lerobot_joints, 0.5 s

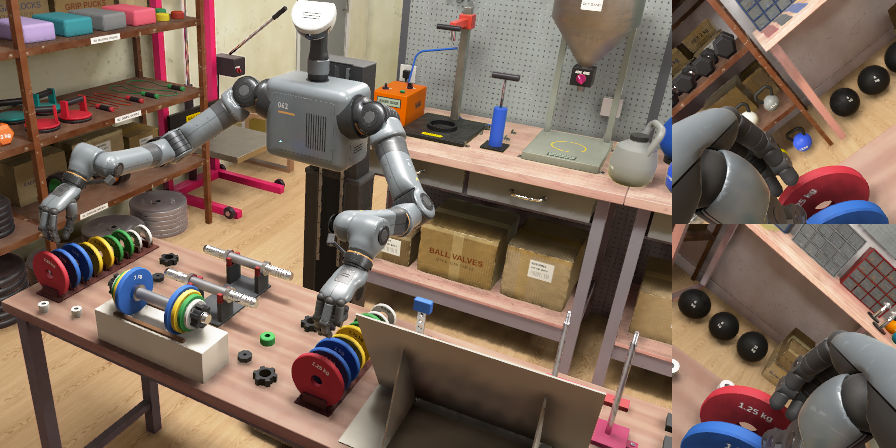R joints 29 45 -16 83 38 -57 16, 711 -379 162, 16 0 -99, 99 2 16, 17, tips 17 30 124, 25 64 125, 6 63 124, -13 40 66. L joints 26 44 -5 84 40 -61 9, 690 434 175, 16 -1 -99, -99 -1 -16, 17, tips 17 -30 124, 25 -64 125, 6 -63 124, -13 -40 67. Torso joints 675. Base. Camera 1702 998 972, -79 -44 -43, -50 86 5
{"right_j1.pos": 29.2, "right_j2.pos": 44.7, "right_j3.pos": -15.7, "right_j4.pos": 83.5, "right_j5.pos": 37.8, "right_j6.pos": -56.9, "right_j7.pos": 16.4, "right_grip.pos": 18, "right_thumb_x.pos": 16.9, "right_thumb_y.pos": 30.0, "right_thumb_z.pos": 123.5, "right_index_x.pos": 25.0, "right_index_y.pos": 63.5, "right_index_z.pos": 124.6, "right_middle_x.pos": 5.6, "right_middle_y.pos": 63.5, "right_middle_z.pos": 124.2, "right_ring_x.pos": -13.1, "right_ring_y.pos": 40.3, "right_ring_z.pos": 66.5, "left_j1.pos": 25.6, "left_j2.pos": 43.9, "left_j3.pos": -5.0, "left_j4.pos": 83.9, "left_j5.pos": 39.6, "left_j6.pos": -61.0, "left_j7.pos": 8.7, "left_grip.pos": 17, "left_thumb_x.pos": 17.0, "left_thumb_y.pos": -30.3, "left_thumb_z.pos": 123.6, "left_index_x.pos": 25.0, "left_index_y.pos": -63.7, "left_index_z.pos": 124.7, "left_middle_x.pos": 5.6, "left_middle_y.pos": -63.4, "left_middle_z.pos": 124.3, "left_ring_x.pos": -13.1, "left_ring_y.pos": -40.1, "left_ring_z.pos": 66.9, "t1.pos": 675.2, "forward.pos": 0.0, "left.pos": 0.0, "turn_left.pos": 0.0}

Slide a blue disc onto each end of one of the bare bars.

{"right_j1.pos": 29.1, "right_j2.pos": 44.7, "right_j3.pos": -15.8, "right_j4.pos": 83.3, "right_j5.pos": 37.8, "right_j6.pos": -56.7, "right_j7.pos": 16.3, "right_grip.pos": 18, "right_thumb_x.pos": 17.0, "right_thumb_y.pos": 29.7, "right_thumb_z.pos": 123.6, "right_index_x.pos": 24.9, "right_index_y.pos": 63.8, "right_index_z.pos": 124.7, "right_middle_x.pos": 5.6, "right_middle_y.pos": 63.7, "right_middle_z.pos": 124.3, "right_ring_x.pos": -13.2, "right_ring_y.pos": 39.8, "right_ring_z.pos": 66.6, "left_j1.pos": 24.9, "left_j2.pos": 43.0, "left_j3.pos": -5.3, "left_j4.pos": 83.2, "left_j5.pos": 38.4, "left_j6.pos": -59.2, "left_j7.pos": 8.9, "left_grip.pos": 18, "left_thumb_x.pos": 17.0, "left_thumb_y.pos": -30.1, "left_thumb_z.pos": 123.6, "left_index_x.pos": 24.9, "left_index_y.pos": -63.9, "left_index_z.pos": 124.8, "left_middle_x.pos": 5.6, "left_middle_y.pos": -63.6, "left_middle_z.pos": 124.4, "left_ring_x.pos": -13.1, "left_ring_y.pos": -40.2, "left_ring_z.pos": 67.1, "t1.pos": 675.1, "forward.pos": 0.0, "left.pos": 0.0, "turn_left.pos": 0.0}
